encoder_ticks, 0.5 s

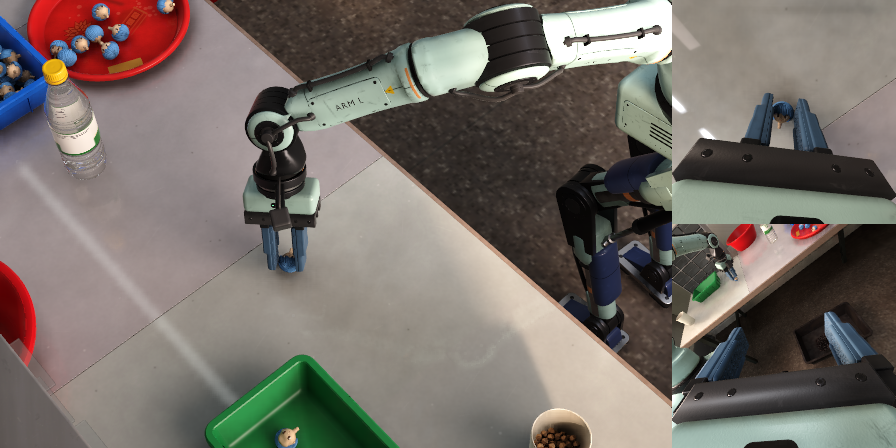R joints -1 11 -11 111 55 67 74, 348 -85 251, 12 90 -41, 91 -27 -32, 94. L joints 79 44 37 58 -53 66 -88, 138 735 34, -25 20 -95, 74 67 -6, 28. Torso joints 278. Camera -554 1200 1333, 44 -35 -83, -66 -75 -3
2031,2175,1921,3308,2678,2810,2886,94,2951,2552,2464,2712,1449,2799,1049,28,278

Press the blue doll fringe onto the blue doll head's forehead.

2031,2175,1922,3308,2678,2809,2887,94,2943,2565,2459,2700,1446,2801,1047,23,278
